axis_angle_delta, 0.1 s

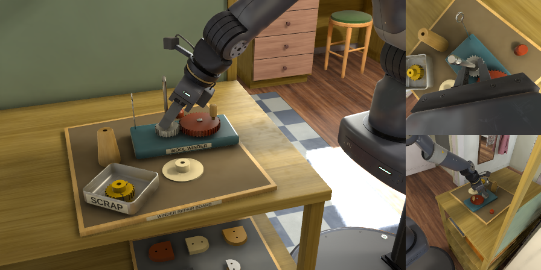R 596 -121 68, 45 -33 -83, -59 -81 0, 23. Base. Camera 846 663 499, -34 -80 -50, -92 40 -2

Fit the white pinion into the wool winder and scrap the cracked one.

position: 0.0 0.0 0.0; rotation: -0.25 0.97 0.00 0.5; gripper: 4.1
base: 0.0 0.0 0.0
